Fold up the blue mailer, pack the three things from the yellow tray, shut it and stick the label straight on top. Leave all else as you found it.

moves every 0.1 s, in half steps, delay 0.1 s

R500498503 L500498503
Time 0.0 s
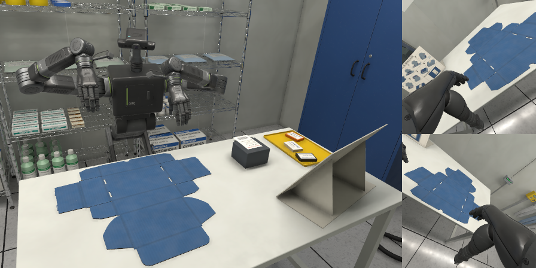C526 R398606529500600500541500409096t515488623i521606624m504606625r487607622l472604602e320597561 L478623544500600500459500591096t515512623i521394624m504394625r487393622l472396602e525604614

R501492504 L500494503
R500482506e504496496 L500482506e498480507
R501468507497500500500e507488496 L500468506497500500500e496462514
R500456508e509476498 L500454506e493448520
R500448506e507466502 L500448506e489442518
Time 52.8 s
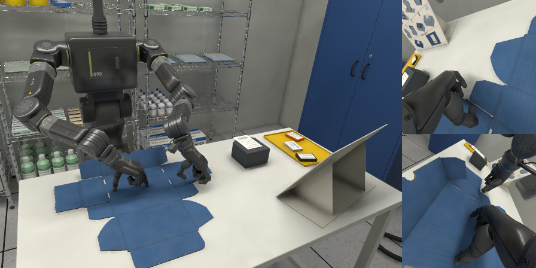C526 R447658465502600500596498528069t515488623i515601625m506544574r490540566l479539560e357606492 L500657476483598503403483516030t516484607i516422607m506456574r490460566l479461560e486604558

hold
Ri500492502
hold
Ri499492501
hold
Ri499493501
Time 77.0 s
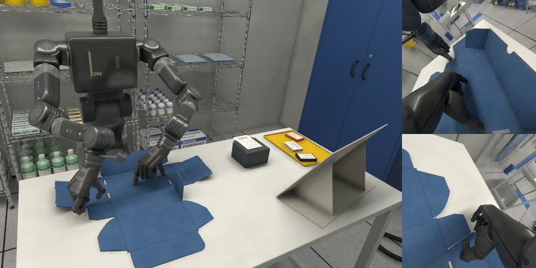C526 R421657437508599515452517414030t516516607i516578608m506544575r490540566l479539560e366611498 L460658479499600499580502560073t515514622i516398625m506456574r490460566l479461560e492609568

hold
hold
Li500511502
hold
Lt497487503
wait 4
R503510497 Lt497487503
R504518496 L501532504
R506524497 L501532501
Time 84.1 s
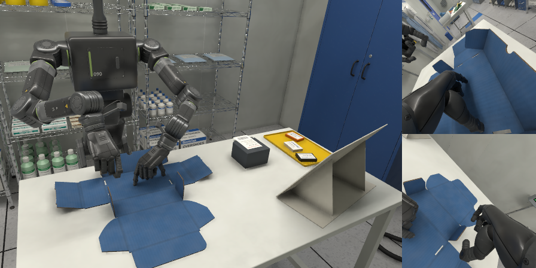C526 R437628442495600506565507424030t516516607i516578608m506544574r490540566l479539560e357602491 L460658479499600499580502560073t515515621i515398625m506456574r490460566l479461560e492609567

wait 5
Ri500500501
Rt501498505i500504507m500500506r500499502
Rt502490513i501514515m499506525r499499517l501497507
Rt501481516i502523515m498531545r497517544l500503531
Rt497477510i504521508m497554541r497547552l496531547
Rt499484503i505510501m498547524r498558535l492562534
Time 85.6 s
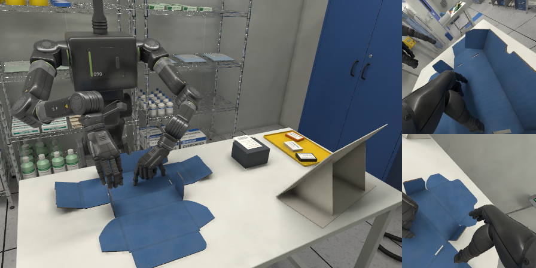C526 R437628442495600506565507424096t515488623i521602625m504604625r488603622l471600605e357602491 L460658479499600499580502560073t515515621i515398625m506456574r490460566l479461560e492609567

hold
Rl500502499
R499504496499488499500t500510502i500497500m500495500r500495500l500495502
R495512494496466498500t500516502i500492500m500489500r500490500l500491505 L500532503
R490520492492444500500t500516501i500492499m500488500r500489500l500493503
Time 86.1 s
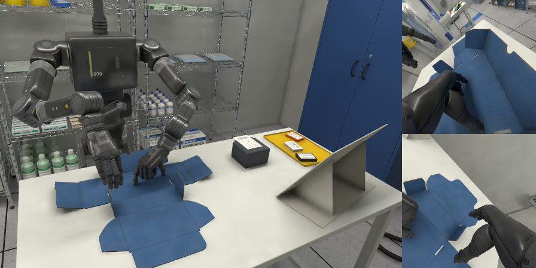C526 R437628442495600505567507426096t515490623i521600626m504606625r488605622l472602604e357602491 L460658479499600499580502560073t515515621i515398625m506456574r490460566l479461560e492609567

R490526492490432498500t500511500i500494499m500488500r500489500l500496502e472502496 Li501510502
R495528494489430497500t500510499i500493499m500488500r500489500l501493503e479500498 L500532503
R496530496489428497500t499512500i500489500m500488500r500489500l501488502
R497530497489426497500t500513500i500489500m500488500r500488500l500484501
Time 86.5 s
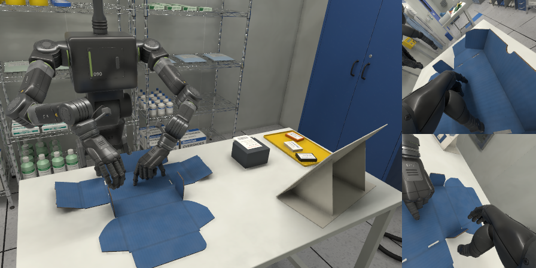C526 R436632441496600497591503459067t515508624i521590626m504589625r488590622l472593608e352603490 L460658479498600499580502560073t515515621i516399625m506456574r490460566l479461560e492609567

R499532499489426497500t500511500i500488500m500488500r500488500l500489500
R499530499489426497500t500508500i500488500m500488500r500488500l500490500
R500530497489426497500t500501500i500498500m500499500r500494500l500497500
R499528496490434498500t501511498i500494499m500497499r500495500l500496500
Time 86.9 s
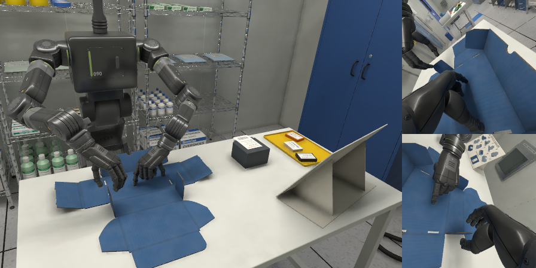C526 R436638441501599489600499507037t515522624i521575626m504574625r488575622l473576609e354602490 L460658479498600498580502560073t515515621i516399625m506456574r490460566l479461560e491609567

R500528500492448500500t500502500i500497500m500497500
R500526500494466500500t500507498i500494499m500496499
R499526499497482500500t499496500i501500500m500499500
R500524497t500497500i501500500m500499500
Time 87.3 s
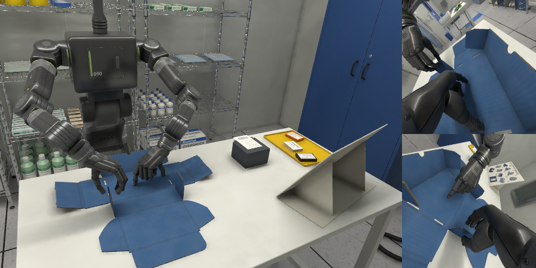C526 R436643440508598484591500542027t515527624i520569625m504570625r488570622l472572609e360600490 L460658479498600499580502560073t515515621i516399625m506456574r490460566l479461560e491609567

R500522497
R500520497t500498501 Li500510502
R500518497t500499501
R500512497t500503500i500496500m500496500r500494500l500495500
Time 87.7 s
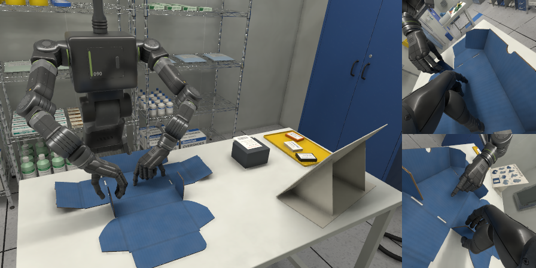C526 R436647440508598484589500545030t515525624i521570625m504569625r488570622l472572609e362600491 L460658479498600499580502560073t515515621i516399625m506456574r490460566l479461560e491609567

Rt500505500
Ri500496500m500496500r500494500l500495500 Li499510502
Rt500504500i500496500m500496500r500494500l500495500
Rt500504500i500496500m500496500r500494500l500495500
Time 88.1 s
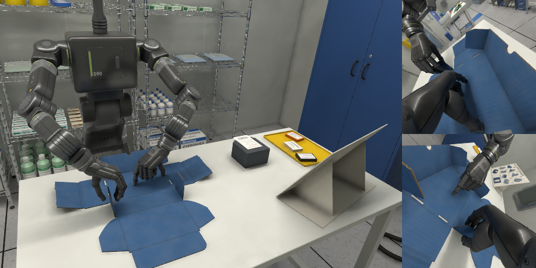C526 R436649440508598484590500544023t515528624i521566625m504565625r488564622l472567609e362601491 L460658479498600499580502560073t515515621i516399625m506456574r490460566l479461560e491609567

Ri500496500m500496500r500494500l500495500
R500502497t500504500i500496500m500495500r500494500l500494500
Rt500504500i500496500m500495500r500494500l500494500
Rt500504500i500496500m500495500r500494499l500494500
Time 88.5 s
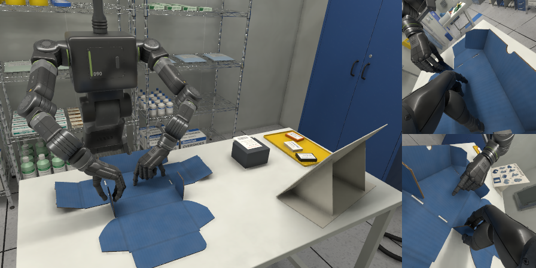C526 R436649440508598484590500544013t515532624i521561625m504560625r488556622l472561609e362601491 L460658479498600499580502560072t515515621i515399625m506456574r490460566l479461560e491609567

Rt500504500i500495500m500495500l500494500
Rt500504500i500495500m500495500
Rt500505500i500495500m500495500
Rt500501500m500499500r501500500
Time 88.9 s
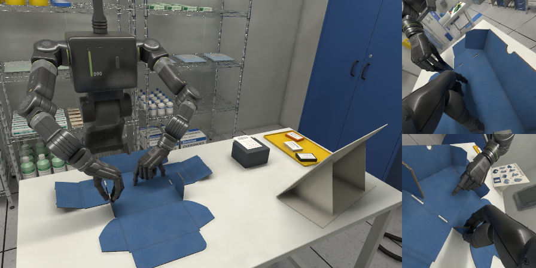C526 R435649440508598484590500544004t515536624i521556625m504555625r487551621l472554610e362601491 L460658479498600499580502560072t515515621i515399625m506456574r490460566l479461560e491609567

Rt501511496i499496498m500498498r500499500l501498500
Rt502522491i499491496m501496497r500497499
Rt503530485i498486493m501493496r500496498 Li500510502
R501500501499500499500t503528486r501495498
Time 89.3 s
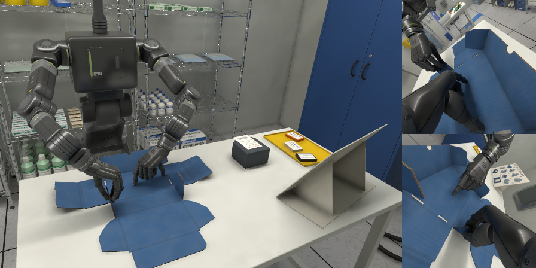C526 R435649440508598484590500545000t515539624i521553625m504553625r487552622l473551610e362601491 L460658479498600499580502560072t515515621i515399625m506456574r490460566l479461560e491609567

R502496509496500498500i499485493m500491496r501494497l500499500
R499494517493500495500t504527487l500498499
R495492521490502495500
R489494526489502494500m501492496r501495498
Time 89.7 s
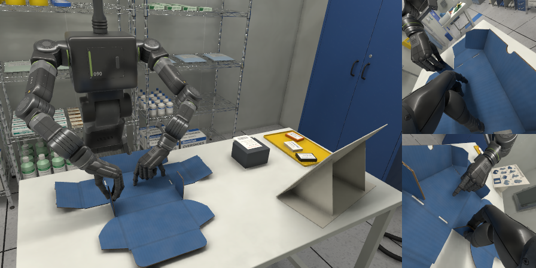C526 R436649442509598481589500545000t514539624i518552624m504552625r487551621l472551610e359603492 L460658479498600499580502560073t516515621i516399625m506456574r490460566l479461560e491609567

R487496531489502494500
R486500532490500492500
R486502535490500492500 Li497510502
R487506536490500492500
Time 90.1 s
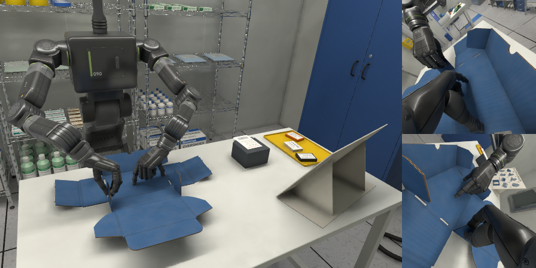C526 R434648445512596473590501544000t514539624i518551624m504551625r487551621l472550609e349609493 L460658479498600499581502559073t515515621i518399625m506456574r490460566l479461560e491609567

R487512536492500494500
R488518535492500494500e454522515
R487526533490500495500t508529486m500494497l500499500
R487532533490500495500 Li495510502
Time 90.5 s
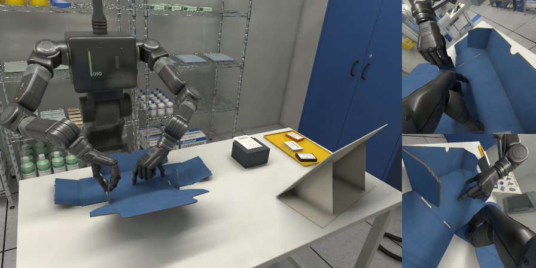C526 R431648450518591464589500545000t512539624i518552624m505551624r487550621l472550609e340614496 L459658479498600499581502559072t514515621i519399625m506456574r490460566l479461560e491609567

R486538529493500495500 Lt499493501
R488542522494500497500 Li494510501
R489546518493500498500t510528487i502485493
R491548514494502500500t507528487r501497499l501498499 Li495511501
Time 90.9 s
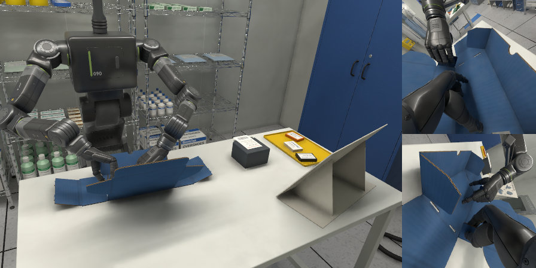C526 R430650455523587456589499545000t511540623i517553625m504552624r487550621l472551609e333618499 L459658479499600499581502559072t513514621i517398625m506456574r490460566l479461560e491609567

R494546508497504506500
R497542500498506510500
R497542497499508514500 Lt502494501i496511502
R497540494501508513500
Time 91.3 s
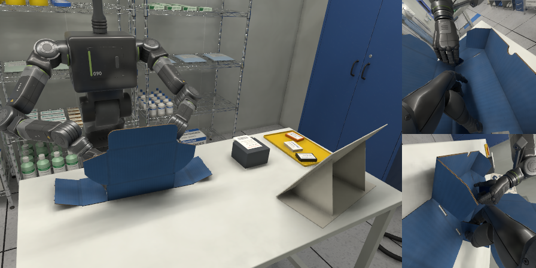C526 R429654458522584451590502543000t512542623i516554625m504552625r488550621l473549609e330620502 L459658479499600499581502558072t512514621i515398624m506456574r490460566l479461560e491609566

Lt503494501
L507532499
Li498511502
hold
Lt503494501
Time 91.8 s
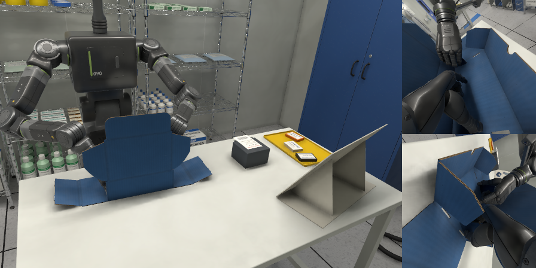C526 R429656459517585449591506540000t514542623i516555625m504552625r488549621l473549608e331621502 L459658479499600499581502558072t513514621i514398624m506456574r490460566l479461560e491609566

Lt503494502i498511502
hold
Lt504493502
Li498510502
hold
Lt504493502i498510502
Li499511502
Lt505494501
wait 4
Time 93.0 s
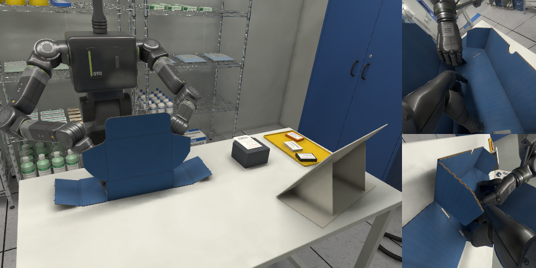C526 R429656459517585449591506540000t514542623i516555625m504552625r488549621l473549608e331621502 L459658479499600499581502558072t515514621i516398625m506456574r490460566l479461560e491609566

hold
hold
hold
Lt505495501
Li498511502
hold
hold
hold
hold
Lt505494502
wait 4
Li497510502
hold
hold
hold
Lt506495501
hold
hold
Lt506494502
hold
hold
Li498510502
Lt506494501
hold
hold
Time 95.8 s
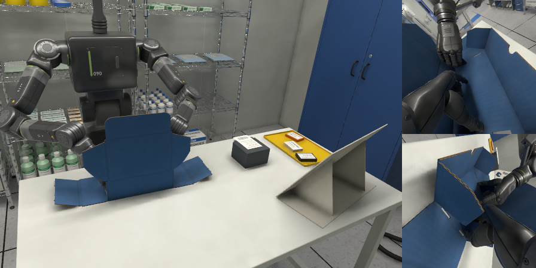C526 R429656459517585449591506540000t514542623i516555625m504552625r488549621l473549608e331621502 L459658479499600498581502558071t515514622i515399625m506456574r490460566l479461560e491609566

Lt507495502
Lt506495502
hold
Lt506494501
hold
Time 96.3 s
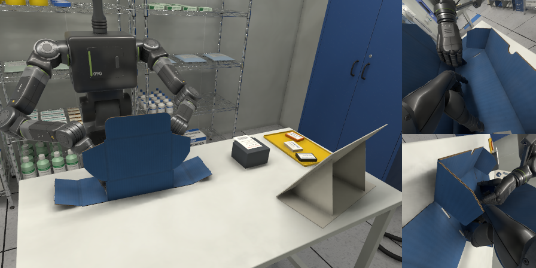C526 R429656459517585449591506540000t514542623i516555625m504552625r488549621l473549608e331621502 L459658479499600498581502558072t515514622i515400625m506456574r490460566l479461560e491609566

hold
R496526490504498502500 L513482505500480500500t506492503i498511502
R495528488507498499500 L514430509497464503500t501484503i499511501
R493530490509496498500 L506382519491454505500t498484500i501512496
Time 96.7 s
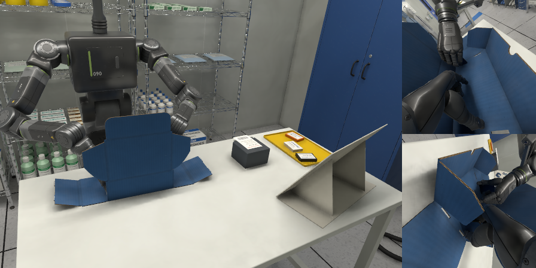C526 R429656458518585450591505541000t513542623i516555625m504552625r488549621l473549608e331621502 L461656480499600499577502563063t519509623i514406626m506456574r490460566l479461560e492609567

R492532497509496498500 L483370532488456505500t496487494i501505493
L452400554488456505500t498489487i501507486
L424434571490456507500t500489484i501508485
L406472580490456507500t501488497i501509497m500500499r500500499l500500499
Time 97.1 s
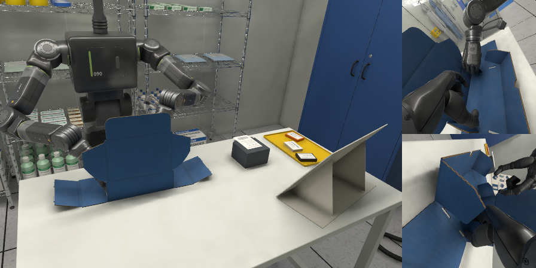C526 R429656458522585453590500543000t513542623i516555625m504552625r488549621l473549608e330621502 L455634487497599490555510583037t515489615i515418615m506456574r490460566l479461560e502606577

L404498579490458507500t500500498i500500498m500500501r500500499l500501500
L408528568490460507500t499500499i500501499m500500501l500501500
L417550551491462508500t500493495i501508495m500500498r500500498l500500499
L441572521493464507500t501484495i502515494r500500497l501500497
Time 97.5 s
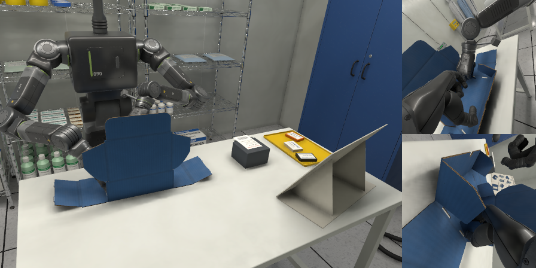C526 R429656458523585453590500543000t513542623i516555625m504552625r488549621l473549608e330621502 L437635502497598481529519594030t515484610i516423610m506456575r490460565l479462559e501615585

L469586493491466505500t501502499i500497500m500500501r500500501l500500501
L500584470493470504500t500507499i499491500m500500502
L515568460494476503500l500500501
L523524454496486501500l500499500
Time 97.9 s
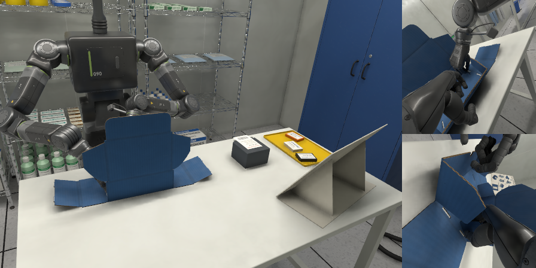C526 R429656458523585453590500543000t513542623i516555625m504552625r488549621l473549608e330621502 L432650501498597476507524597027t516482608i516424608m506456574r490460566l479461560e490628590

L522490456e501488475
L521470454
L519474456
L519482456
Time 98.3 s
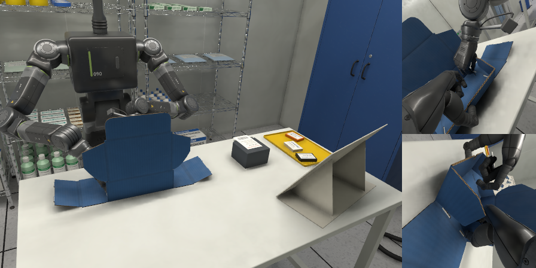C526 R429656458523585453590500543000t513542623i516555625m504552625r488549621l473549608e330621502 L436649493499597474504526597030t516484607i516422608m506456574r490460566l478461559e489628586

L520488457
R493532498494500500500 L514494468
R493534501485500495500 Lt499500499
R491534502476502492500 L502500496
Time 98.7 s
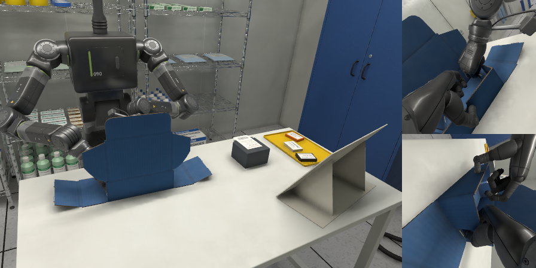C526 R429656458523584451590500543000t513542623i516555625m504552625r488549621l473549608e329621503 L439647486499597474504526597030t516484607i516422608m506456574r490460566l478461559e489625582

R491532502476502492500 L503496506
R493530501486500496500 L509474543
L520450582501498501500
L552440599505498509500e567472571
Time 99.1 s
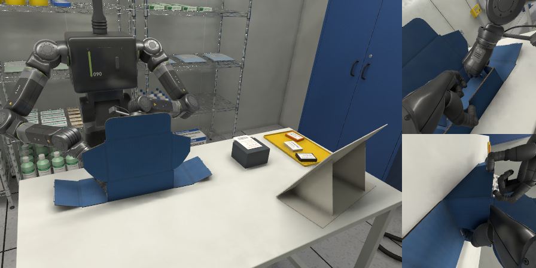C526 R429656458529573439590500543000t512542622i516555625m504553625r488551622l472550609e324624507 L440643491499597474504526597030t515484607i516422608m506456574r490460566l478461559e490625583

L586446589509498516500e582454587
L622462560513496523500t501500500e586438595
L640474535516496529500e575432594
L651484517517496531500
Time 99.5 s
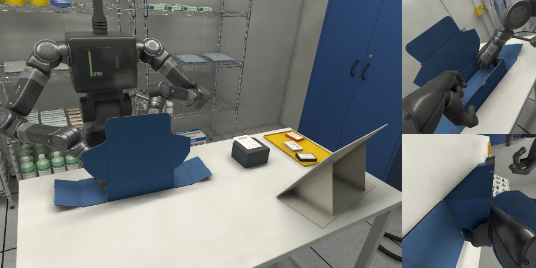C526 R429656458529573439590500543000t512542623i516555625m504553625r488551622l472550609e324624507 L457634507489597480499520598030t516484607i516422608m506456574r490460566l478461559e504618599

L654488512517496531500
L651494511517496531500
L648500511515496532500
L642508514514496530500
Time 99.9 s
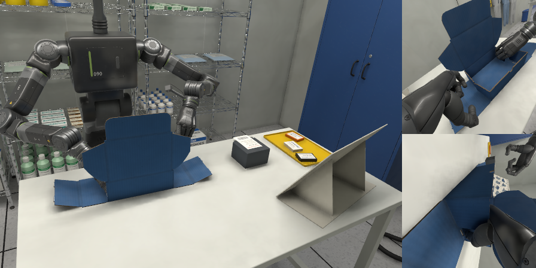C526 R429656458529573439590500543000t513542623i516555625m504553625r488551622l472550609e324624507 L485632510469595490493508599030t516484607i516422608m506456574r490460566l478461559e514606613

L634520514514496528500
L615542514512496522500
L590566510509496516500
L554590505505498509500
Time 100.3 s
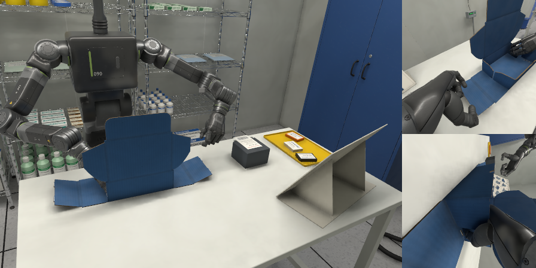C526 R429656458529573439590500543000t513542623i516555625m504553625r488551622l472549609e324624507 L508635513455589496490500600030t516484607i516422608m506456574r490460566l478461559e515603614

L524596500
L506596497
L500582497
L497550497
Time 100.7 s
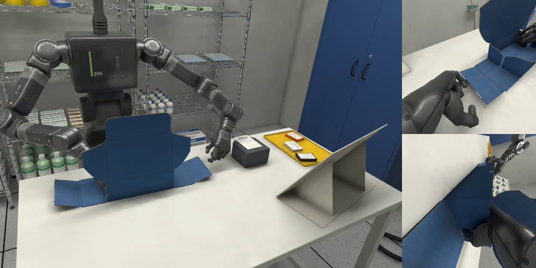C526 R429656458529573439590500543000t513542623i516555625m504553625r488551622l472549609e324624507 L515653514451587497490497599030t516484607i516422608m506456574r490460566l478461559e512609612

L497520497
hold
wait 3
L497498497
hold
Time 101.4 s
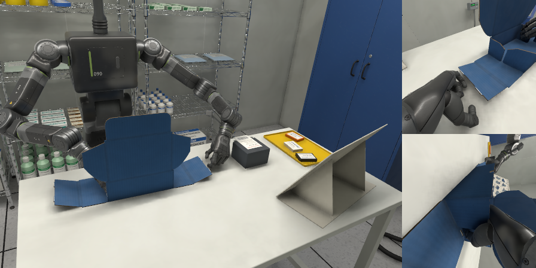C526 R429656458529573439590500543000t513542623i516555625m504553625r488551622l472549609e324624507 L515660514451587497489497599030t516484607i516422608m506456574r490460566l478461559e510611611

hold
L499500496
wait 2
L472504485503496500500
L446506471503494500500
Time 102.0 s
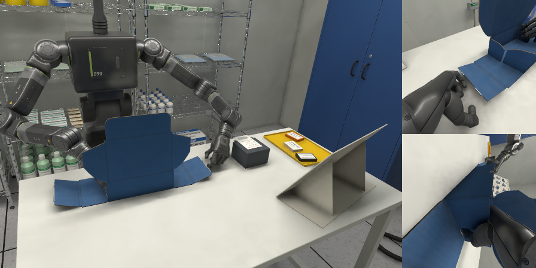C526 R429656458529573439590500543000t513542623i516555625m504553625r488551622l472549609e324624507 L514660514451587497489497599030t516484607i516422608m506456574r490460566l478461559e510611611

L430506464
L431502466501498501500
R496528501503500503500 L431504468
R496528501 L442502472i500501500
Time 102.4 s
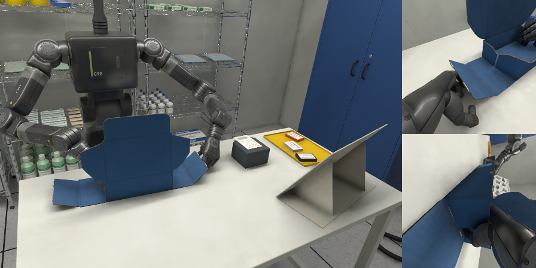C526 R429656458529573438590500543000t513542623i516555625m504553625r488549621l473549608e324624507 L504660509451587496486496599030t516484607i516422608m506456574r490460566l478461559e509613610

L453500478503498500500
L461496481506492500500
L474484486506492497500e506490492
L478470488507498493500
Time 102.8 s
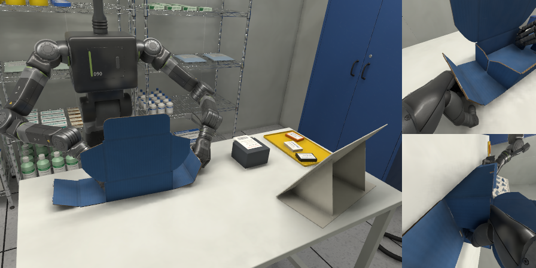C526 R429656458529573438590500543000t513542623i516555625m504553625r488549621l473549608e324624507 L494660504451587496482494598030t516484607i516422608m506456574r490460566l478461559e508615607

L475454487509504486500
L470446484512506484500
L461446481515506478500
L456452478518508475500
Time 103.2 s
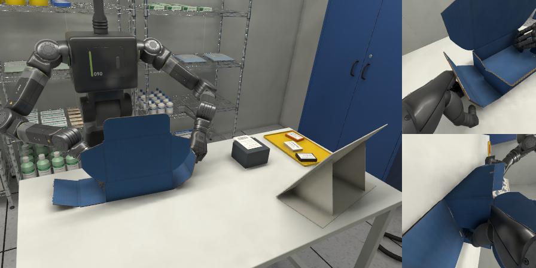C526 R429656458529573438590500543000t513542623i516555625m504553625r488549621l473549608e324624507 L491652503457590500481491598030t516484607i516423607m506456574r490460566l478461559e510611604

L450460475517510474500i500499500
L449468473515510478500
L453478475515508481500
L459482478514508482500
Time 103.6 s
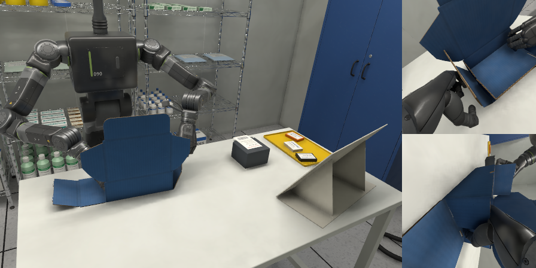C526 R429656458529573438590500543000t513543623i516555625m504553625r488549621l473549608e324624507 L482644499473596511483484597030t516484607i516423607m506456574r490460566l478461559e509607594

L472476485511508485500
L486464491508508488500
L490456492506504489500
L483454491505502490500t499503503i499496504
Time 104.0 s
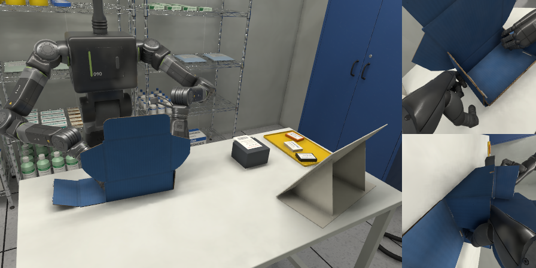C526 R429656458529573438590500543000t513543622i516555625m504553625r488549621l473549608e324624507 L478638497483597518486479597030t516484607i516422607m506456574r490460566l478461559e507604585

L472464487502506487500t499504504i499495506
L467476487501514486500t499503503i499497504
L465492488497526484500t499506508i500493510
L472500493494536484500t500504507i500495506
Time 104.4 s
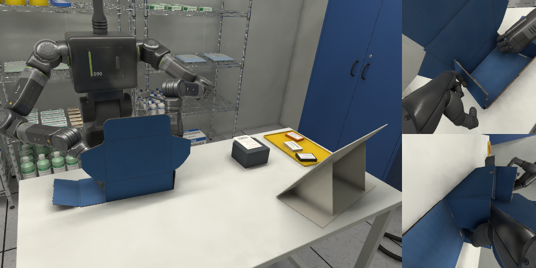C526 R429656458529573438590500543000t513543623i516555625m504553625r488549621l473549608e324624507 L473632495492598520489479597036t515488611i515418613m506456574r490460566l478461559e506600579

L482510498489550485500t500505509i501489511
L493516498489562488500t500503505i502492506
L508518500486572488500t500505506i504491506e517496528
L524514500482576489500t501504503i504497502
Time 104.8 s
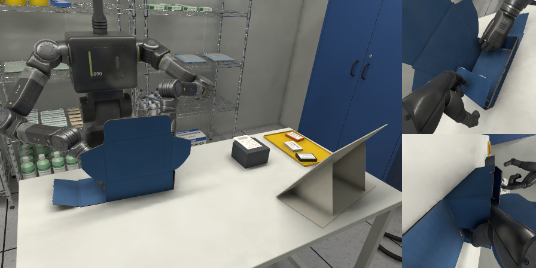C526 R429656458529573438590500543000t513543622i516555625m504553625r488549621l473549608e324624507 L471633494508599513521486597046t515494621i514410625m506456574r490460566l478461559e506600579

L533512497479578489500t500507502i503493500
L533514492478576490500t501511501i502489497
L532512485478572490500t500514499i502486495
L528510480478566490500i502488496
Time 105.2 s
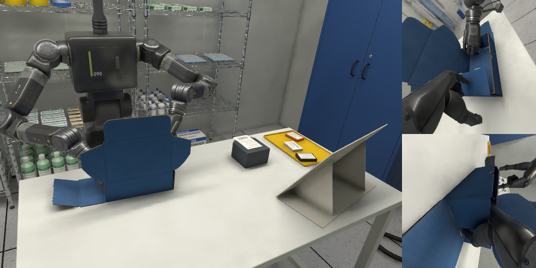C526 R429656458529573438590500543000t513543623i516555625m504553625r488549621l473549608e324624507 L477635493517598491565496576062t516505625i517401625m506456574r490460566l478461559e510599585

L518508484485544492500i501493498
Li500499500
L502502496i499504501
Li499506502
